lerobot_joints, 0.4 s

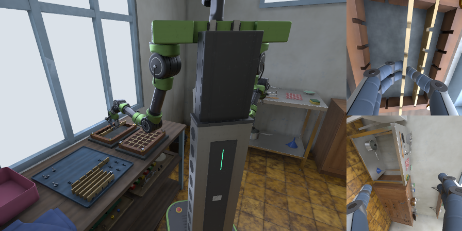R joints 48 2 131 0 -100 0, 432 -609 306, 65 -71 -28, 19 -21 96, 126, tips 0 -75 146, 12 74 147, -12 74 147. L joints 39 14 89 -12 -56 -163, 512 593 73, 9 10 -99, 60 79 13, 1, tips 0 10 145, 12 -8 146, -12 -8 147. Torso joints 619. Base. Camera -791 317 721, 91 -14 -40, -15 -99 -1
{"right_j1.pos": 48.1, "right_j2.pos": 2.4, "right_j3.pos": 131.1, "right_j4.pos": 0.3, "right_j5.pos": -99.5, "right_j6.pos": -0.1, "right_grip.pos": 100, "right_thumb_x.pos": 0.0, "right_thumb_y.pos": -74.9, "right_thumb_z.pos": 145.6, "right_index_x.pos": 11.5, "right_index_y.pos": 73.7, "right_index_z.pos": 146.7, "right_middle_x.pos": -11.5, "right_middle_y.pos": 73.7, "right_middle_z.pos": 146.7, "left_j1.pos": 38.7, "left_j2.pos": 14.2, "left_j3.pos": 88.5, "left_j4.pos": -11.8, "left_j5.pos": -56.3, "left_j6.pos": -163.0, "left_grip.pos": 1, "left_thumb_x.pos": 0.0, "left_thumb_y.pos": 10.0, "left_thumb_z.pos": 145.2, "left_index_x.pos": 11.5, "left_index_y.pos": -8.4, "left_index_z.pos": 146.3, "left_middle_x.pos": -11.5, "left_middle_y.pos": -8.0, "left_middle_z.pos": 146.9, "t1.pos": 619.5, "forward.pos": 0.0, "left.pos": 0.0, "turn_left.pos": 0.0}

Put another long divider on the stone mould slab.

{"right_j1.pos": 48.0, "right_j2.pos": 2.4, "right_j3.pos": 131.1, "right_j4.pos": 0.2, "right_j5.pos": -99.5, "right_j6.pos": -0.1, "right_grip.pos": 100, "right_thumb_x.pos": 0.0, "right_thumb_y.pos": -74.8, "right_thumb_z.pos": 145.6, "right_index_x.pos": 11.5, "right_index_y.pos": 73.6, "right_index_z.pos": 146.8, "right_middle_x.pos": -11.5, "right_middle_y.pos": 73.6, "right_middle_z.pos": 146.8, "left_j1.pos": 39.9, "left_j2.pos": 20.3, "left_j3.pos": 81.2, "left_j4.pos": -7.8, "left_j5.pos": -63.8, "left_j6.pos": -166.6, "left_grip.pos": 0, "left_thumb_x.pos": 0.0, "left_thumb_y.pos": 0.4, "left_thumb_z.pos": 141.3, "left_index_x.pos": 11.5, "left_index_y.pos": -1.4, "left_index_z.pos": 143.4, "left_middle_x.pos": -11.5, "left_middle_y.pos": 0.2, "left_middle_z.pos": 143.4, "t1.pos": 619.5, "forward.pos": 0.0, "left.pos": -0.1, "turn_left.pos": 0.0}
